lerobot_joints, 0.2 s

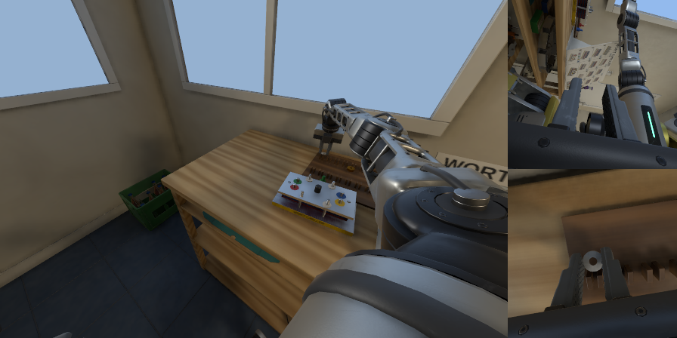R joints 71 67 -60 26 -110 78 -151, 391 -741 818, 7 -20 -98, -95 -32 0, 20. L joints 102 52 -147 108 -159 -66 126, 302 102 879, -32 -95 0, -1 0 100, 25. Torso joints 316. Base. Camera 105 -58 1205, 60 -54 -59, -67 -75 0
{"right_j1.pos": 70.7, "right_j2.pos": 66.9, "right_j3.pos": -60.2, "right_j4.pos": 25.8, "right_j5.pos": -109.9, "right_j6.pos": 77.7, "right_j7.pos": -150.9, "right_grip.pos": 19, "left_j1.pos": 101.7, "left_j2.pos": 51.7, "left_j3.pos": -146.5, "left_j4.pos": 107.6, "left_j5.pos": -159.2, "left_j6.pos": -65.6, "left_j7.pos": 126.0, "left_grip.pos": 22, "t1.pos": 315.9, "forward.pos": 0.0, "left.pos": 0.0, "turn_left.pos": 0.0}

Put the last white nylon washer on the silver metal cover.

{"right_j1.pos": 72.5, "right_j2.pos": 67.4, "right_j3.pos": -60.5, "right_j4.pos": 26.6, "right_j5.pos": -110.8, "right_j6.pos": 79.3, "right_j7.pos": -150.7, "right_grip.pos": 0, "left_j1.pos": 101.7, "left_j2.pos": 51.7, "left_j3.pos": -146.5, "left_j4.pos": 107.6, "left_j5.pos": -159.2, "left_j6.pos": -65.6, "left_j7.pos": 126.0, "left_grip.pos": 22, "t1.pos": 316.0, "forward.pos": -0.1, "left.pos": 0.0, "turn_left.pos": 0.0}
